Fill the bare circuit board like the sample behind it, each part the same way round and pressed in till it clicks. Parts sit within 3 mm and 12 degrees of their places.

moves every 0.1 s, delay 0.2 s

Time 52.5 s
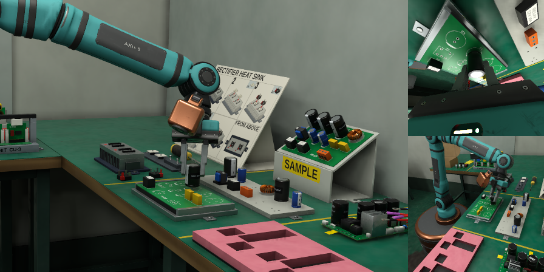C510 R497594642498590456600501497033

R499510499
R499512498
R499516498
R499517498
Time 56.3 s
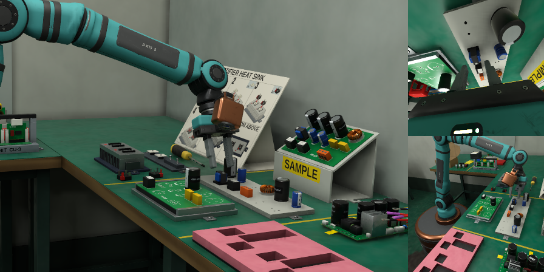C510 R515594670520591462588500547038

R499517500
R499512500
R499508500
hold
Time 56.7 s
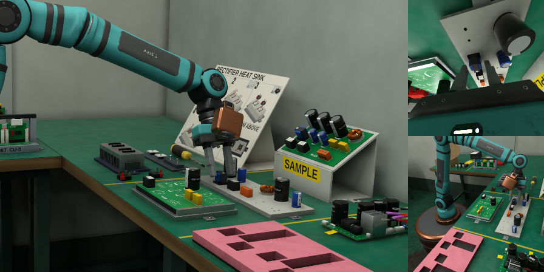C510 R516601670520590462588500547038

hold
hold
R498499499500500500462
hold
hold
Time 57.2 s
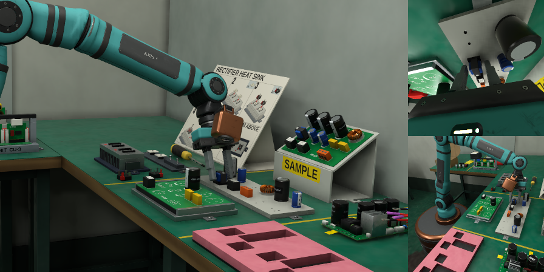C510 R516602670520591462588500547038

R499498500
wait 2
R499494500
R499489500500499500500
R497482499500495500500
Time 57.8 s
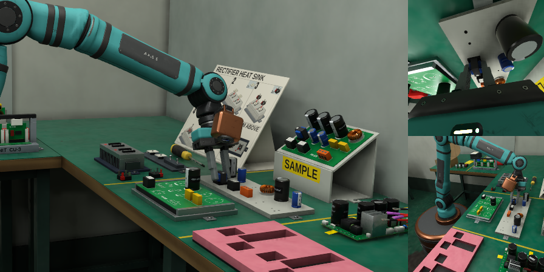C510 R516602670520591462588500547025

R495479498500490500500
R492478496500484499500
R490482495501478499500
R487488493500471500500
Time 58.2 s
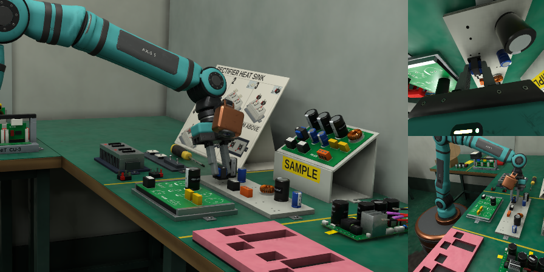C510 R515598669521591463586501551025

R485493492500465500500
R483497491500460500500
R481498490501456499500
R480498490501454499500
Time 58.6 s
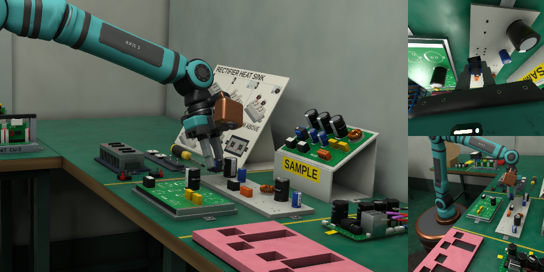C510 R512594667531591472566501576025

R480498490501454499500
R481498491500455500500
R482499490500457500500
R482499490500458500500
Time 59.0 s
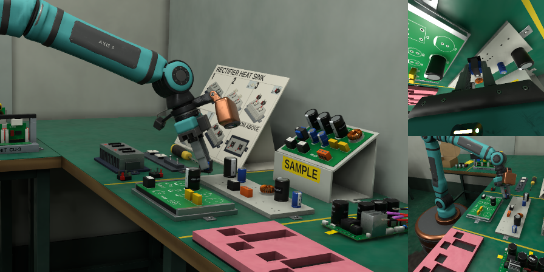C510 R505594664541591493518500598025

R483498490500458499500
R483498491500459499500
R483498491500459500500
R482499491500457500500
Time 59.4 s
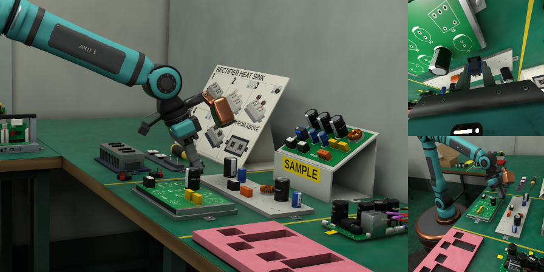C510 R499594661540591514467500595025

R481498490500454500500
R480498490501451500500
R479498489500449500500
R479499489500449501500
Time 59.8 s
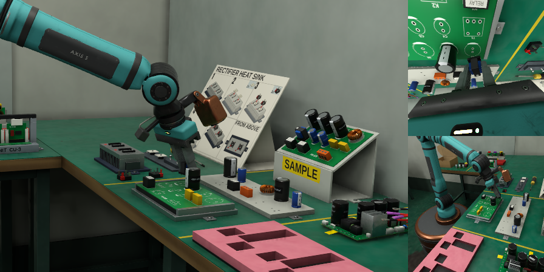C510 R494594657529591531425501567025

R480499489500450501500
R481501490500454501500
R482503490500458501500
R484505492500464501500
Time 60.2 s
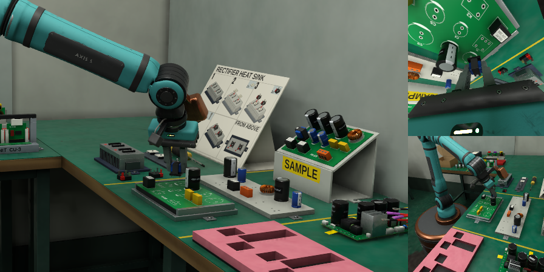C510 R487594654506591542401501513025

R487506493499469501500
R490506494499476500500
R492504496499483500500
R495503498500490500500
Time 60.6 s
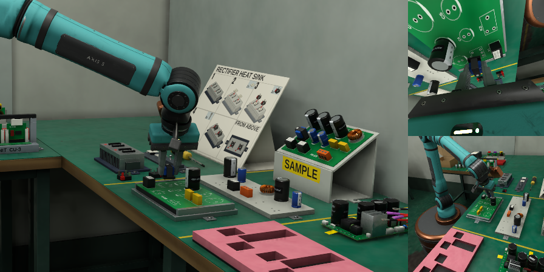C510 R482595651487590541405501468025

R497501499
R498500499500498500500
hold
hold
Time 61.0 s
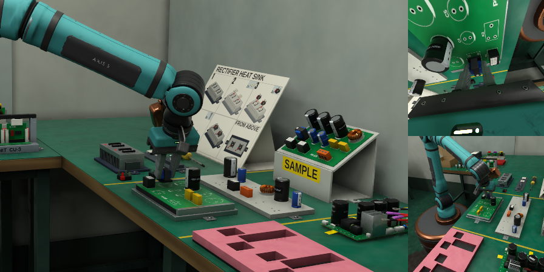C510 R480597650481591538412500453025

hold
R499500500
R499502500
R499504500
R499505500
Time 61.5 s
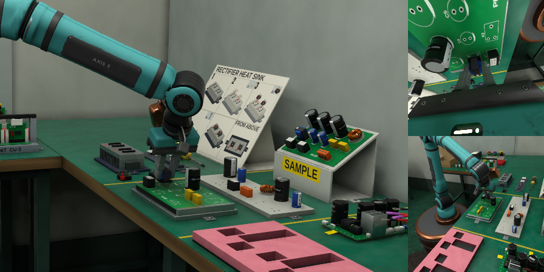C510 R480597650480591537412500453025

R499507500
R498509501
R498512501
R497515502
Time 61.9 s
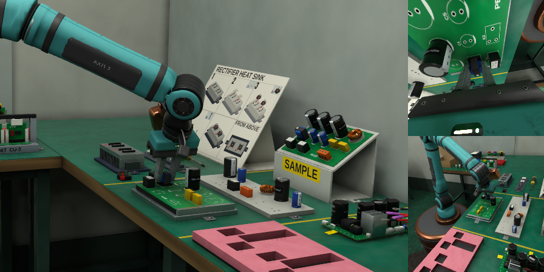C510 R480599650480591537412500453025

R497516502
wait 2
R498508501
R499502500
R499500500
R499500500500500500511
hold
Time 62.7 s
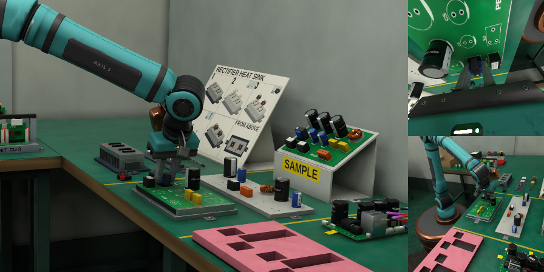C510 R480600650480591538412500453025

R499499500
R498498500
hold
hold
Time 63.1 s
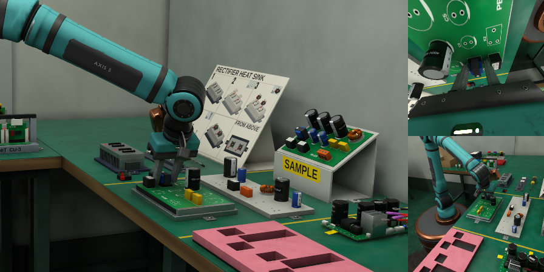C510 R480600650480591538412500453036

hold
R499493500
R499487500
R499478500
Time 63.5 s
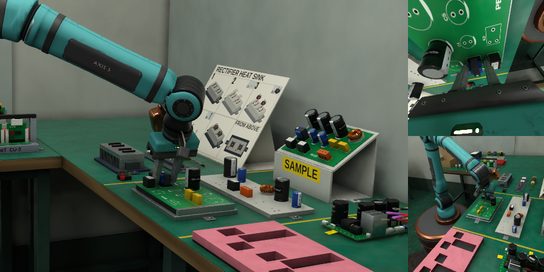C510 R480600650480591538412500453036

R501474501500501500500
R509475506500503500500
R519479512500506500500
R533488520500510500500
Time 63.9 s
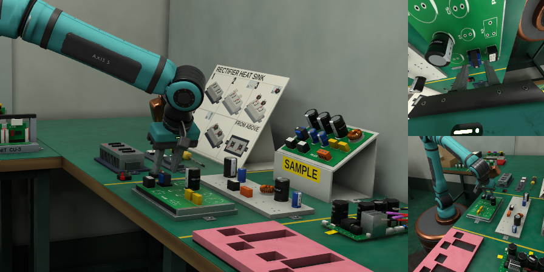C510 R480593650481591538412500453036

R545493527500514500500
R555498533501517500500
R560500537501519500500
R563503539501520500500
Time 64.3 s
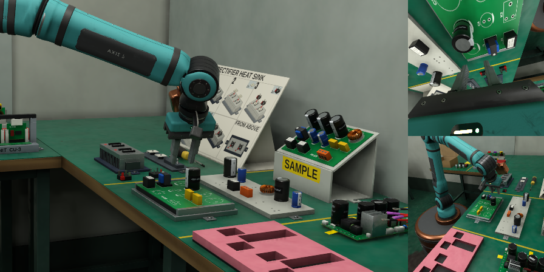C510 R492589657485591539406500465036

R563505538501520499497
R558507535501519499500
R551508531501517499500
R539506524501513499500
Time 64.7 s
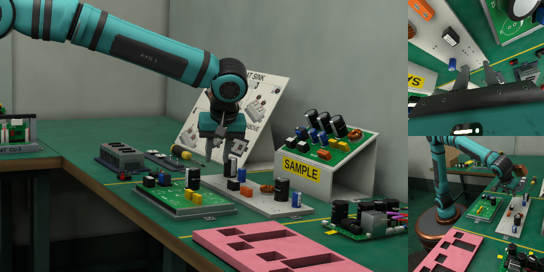C510 R514590670494590542401499487033

R528505517501509499500
R515502509500505499500
R506500504
hold
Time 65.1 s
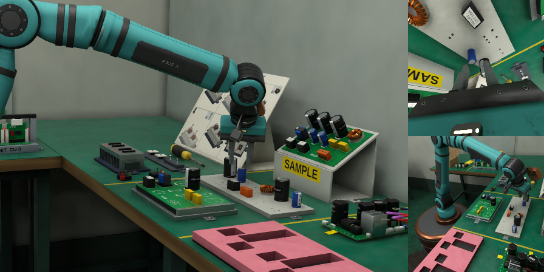C510 R528593678500590543400499502033

hold
hold
R499507500
R499514500
R499520500
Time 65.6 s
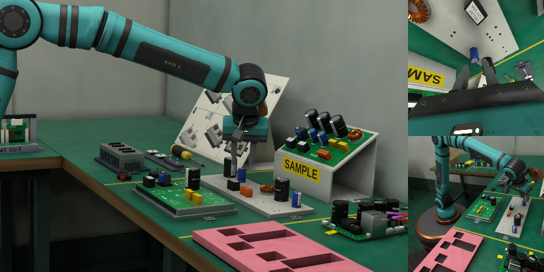C510 R529593679501590543400500503033

R499518499
R499513499
R499508499
hold
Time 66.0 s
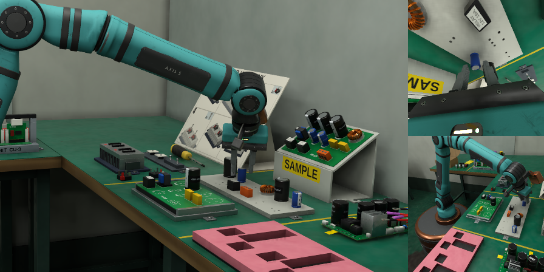C510 R529599679501590543400500503033

hold
hold
R499499500500500500467
hold
hold
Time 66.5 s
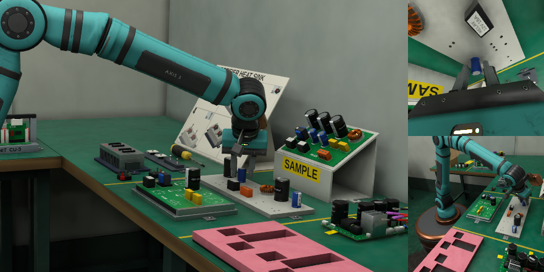C510 R529601679501590543400500503033

R498498500
hold
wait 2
R499489500500501500500
R498479499500502500500
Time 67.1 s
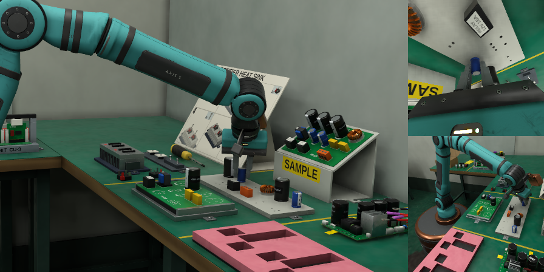C510 R529602679501590543400500503020

R496464496500507499500
R494455493500512499500
R491453489500519499500
R489460486500525500500
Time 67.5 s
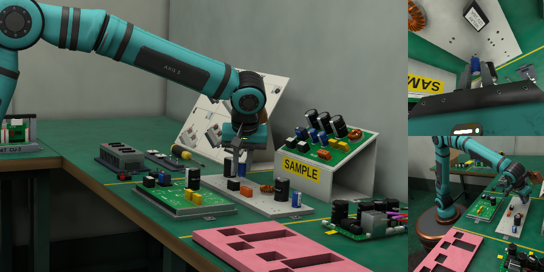C510 R528596678502590543400500506020

R486473482500531500500
R484486479500536500500
R481495476500541499500
R480498475500545499500
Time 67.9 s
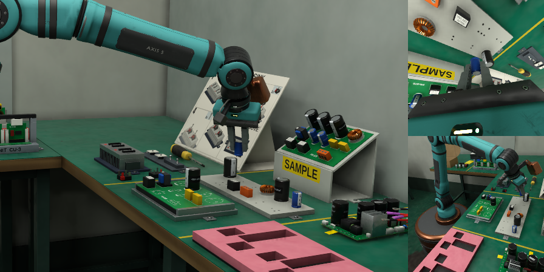C510 R525582674514590541405500533020

R479498473500548499500
R479498473499549500500
R478499473499548500500
R478499473499548500500
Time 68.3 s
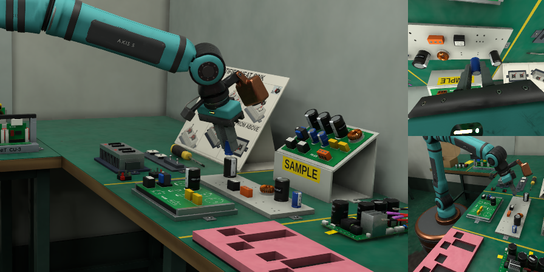C510 R519581665533590529434500575020

R479499472499548499500
R479498472499549500500
R478499472499550500500
R477499470499553500500
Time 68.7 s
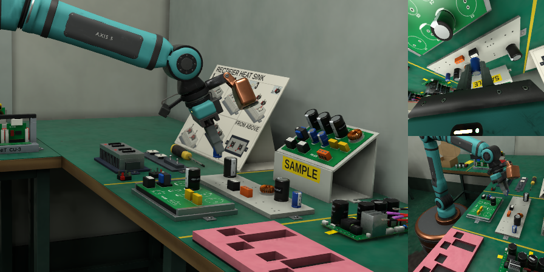C510 R512581656543590507486499599020

R477499469499554500500
R477499469499554501500
R477499470499553501500
R478500472499550501500
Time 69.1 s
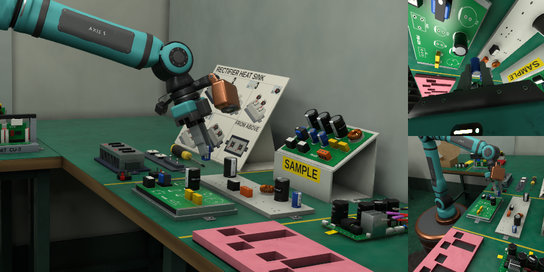C510 R505581646539590481546499589020

R480503474499547501500
R482511476499542501500
R483520479499537501500
R485528482499531501500
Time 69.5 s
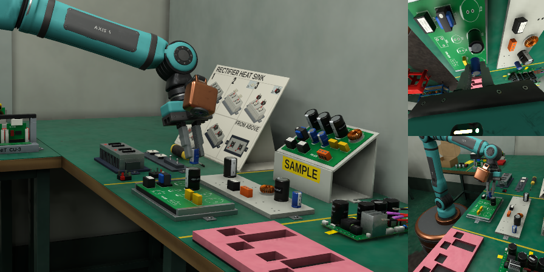C510 R498582636521590463588499547020

R488530486499526501500
R491526490500519501500
R494519493500513501500
R496511496
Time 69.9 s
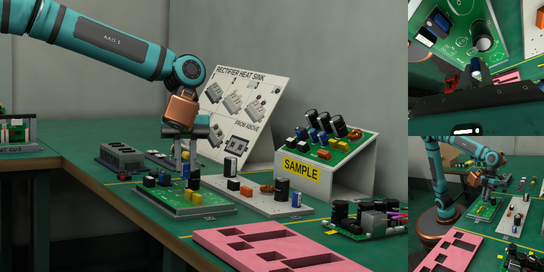C510 R493590629504590457600499508020

hold
hold
hold
R499500500
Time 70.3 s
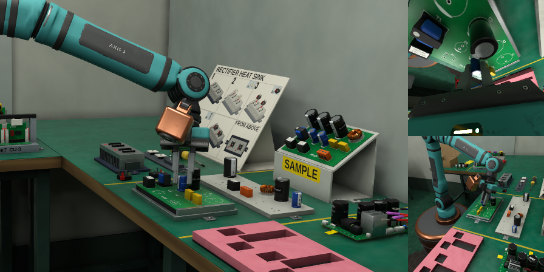C510 R492596627498590457600500497020

R499502500
R499504500
R499505500
R499507500
R499509499
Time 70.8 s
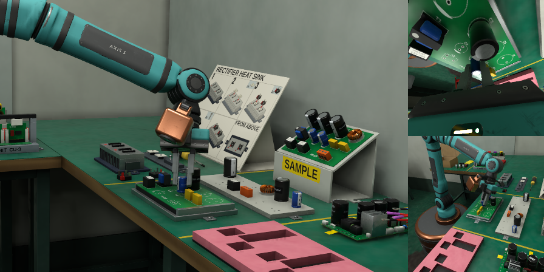C510 R491597627498590457600500497020

R499512499
R499515498
R499516498
hold
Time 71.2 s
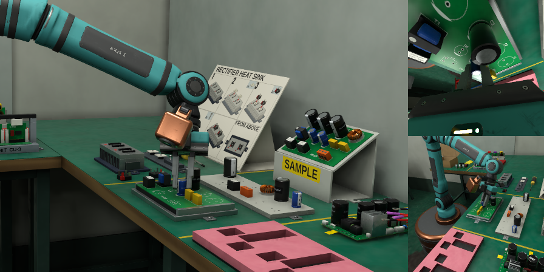C510 R492599628499590457600500497020

hold
R499508499
R499502500
R498500500
R498500500500500500510
hold
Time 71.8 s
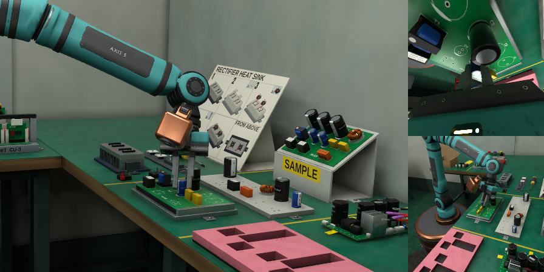C510 R492599628499590456600500497020

R499499500
hold
hold
hold
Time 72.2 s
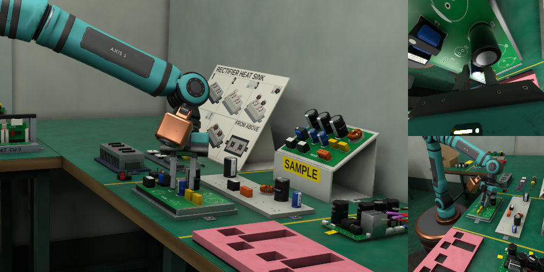C510 R492599628499590456600500497030

hold
R498494500
R498488500
R498481500
R500477500
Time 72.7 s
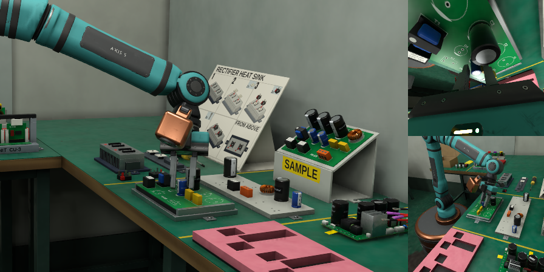C510 R491598628499590456600500497030

R504477502501498500500
R511481505501495500500
R525489511500490500500
R540497517500484500500
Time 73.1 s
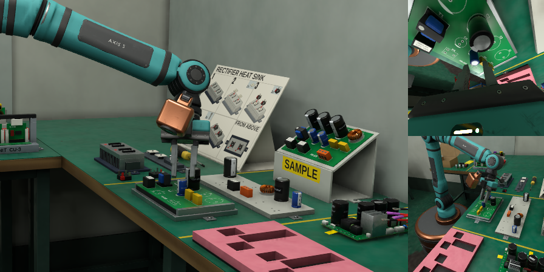C510 R492591628499590457600500498030

R554505522500479500500
R562510525500476500497
R563514526500475499500
R560515525500476499497
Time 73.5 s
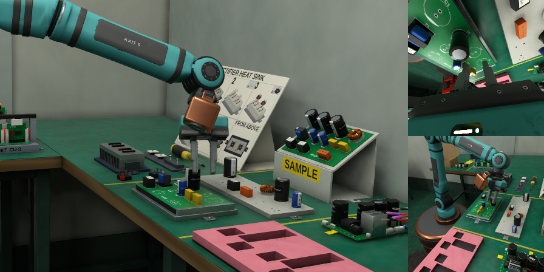C510 R507590634507590458599501517030

R548514521501480499500
R535510515501486499500
R519505509501492499500
hold
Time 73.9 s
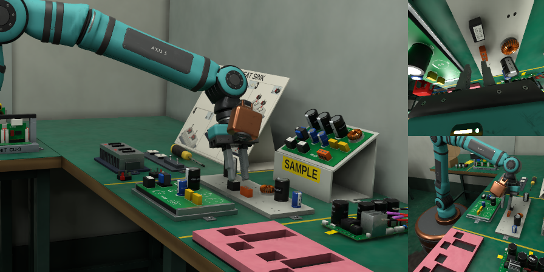C510 R526596642517590461591501542024

R501499501
hold
hold
R499505500
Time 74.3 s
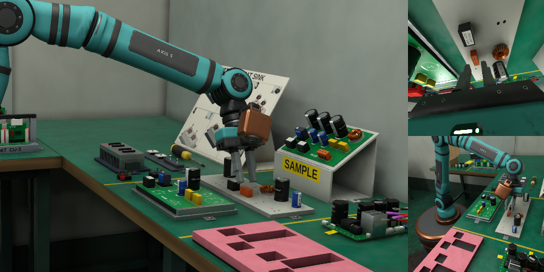C510 R530597643520591462588500547024

R499510500
R499514500
R499513500
R499509500
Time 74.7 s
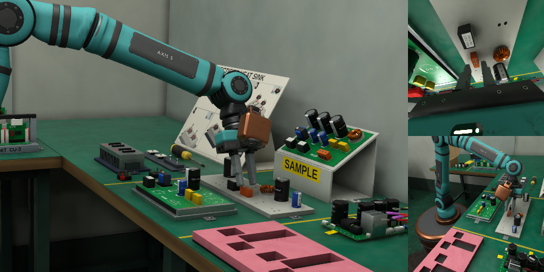C510 R530599643520591462588500547024

R499506500
hold
hold
hold
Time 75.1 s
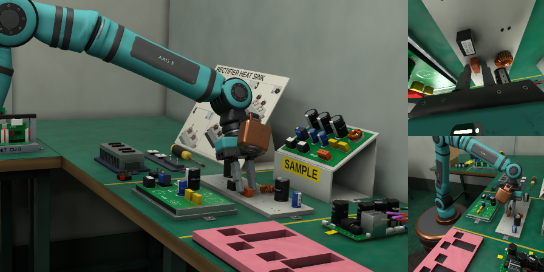C510 R530603643520591462588500547024

R499498500500500500476
hold
hold
hold
hold
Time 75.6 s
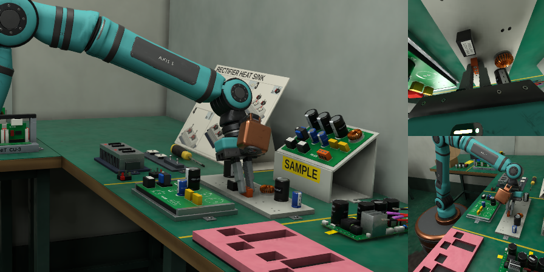C510 R530603643520591462588500547013

hold
R498493499500499500500
R497486499500497500500
R495477497500493499500
R493471496500487499500
R489472493500480499500
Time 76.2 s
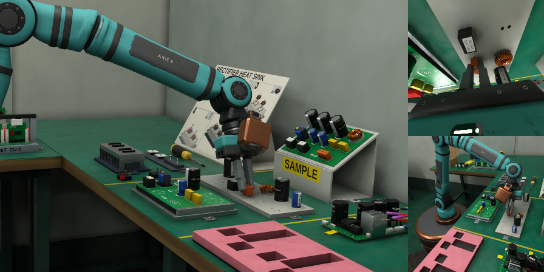C510 R530601643520591463587501549013

R486477491500473500500
R483485489500467500500
R481492487500462500500
R479496485500458499500
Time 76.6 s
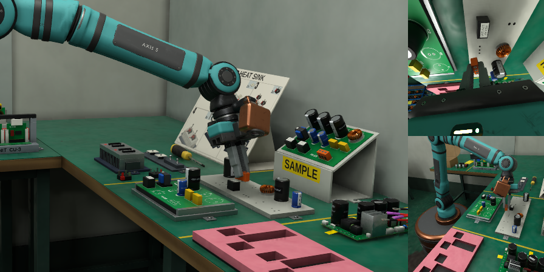C510 R526592641529590469573500569013

R477498485500455499500
R477498485500455499500
R479498486500457500500
R480498486500458500500
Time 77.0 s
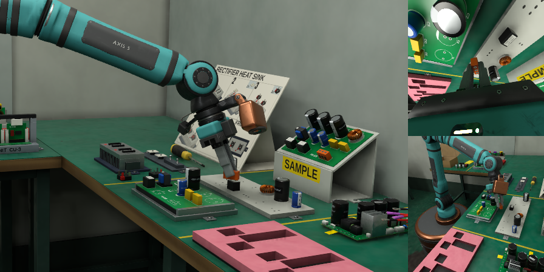C510 R519591636541590487530500595013

R481498486501459500500
R480499486501460500500
R480498487501460499500
R479499486500458500500
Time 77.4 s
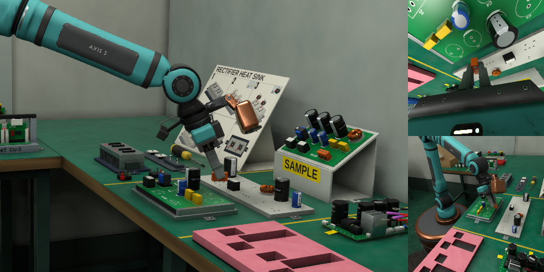C510 R513592631542591508481500598013

R478499485500455500500
R477498484500452500500
R475498483500448500500
R473498483500446500500
